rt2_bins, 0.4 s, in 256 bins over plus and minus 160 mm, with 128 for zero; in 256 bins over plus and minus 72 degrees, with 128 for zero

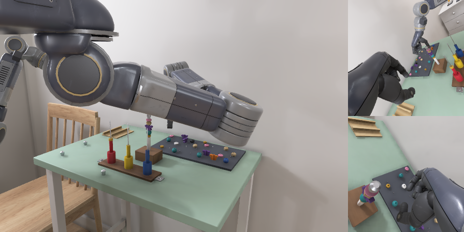R 548 -112 114, 2 2 -100, 86 52 2, 16, tips 17 25 106, 17 68 107, 7 44 74, -10 40 66, -21 39 59. L 399 184 242, 25 -36 -90, -51 74 -44, 14, tips 15 -27 125, 15 -68 126, 6 -44 74, -10 -40 66, -22 -39 60. Base. Camera -215 -558 391, 84 47 -26, 49 -87 2

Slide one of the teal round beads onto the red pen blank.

0 143 116 72 128 128 136 213 128 128 128 128 128 128 128 128 128 128 128 128 128 128 128 128 128 128 128 128 128 218 128 128 128 128 128 128 128 128 128 128 128 128 128 128 128 128 128 128
